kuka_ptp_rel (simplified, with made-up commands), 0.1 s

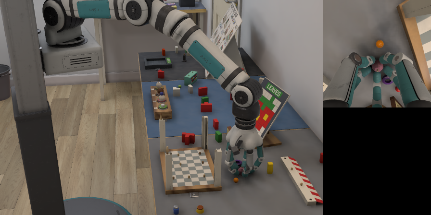R joints 54 75 51 0 54 -137, 472 -570 17, 0 0 -100, 14 99 0, 26, tips 0 -21 147, 21 -7 146, 12 17 147, -13 17 147, -21 -7 146. Torso joints 751. Base. Camera -121 -1567 756, 29 86 -42, 94 -33 -3

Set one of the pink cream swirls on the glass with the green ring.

PTP_REL {A1 0.00, A2 0.03, A3 -0.05, A4 0.00, A5 0.03, A6 0.00}
GRIP(17.0)
SET_thumb({thumb_x 0.0, thumb_y 0.9, thumb_z 0.0})
SET_middle({middle_x -0.7, middle_y -1.0, middle_z 0.0})
SET_ring({ring_x 0.8, ring_y -1.1, ring_z 0.0})
SET_little({little_x 1.1, little_y 0.3, little_z 0.0})
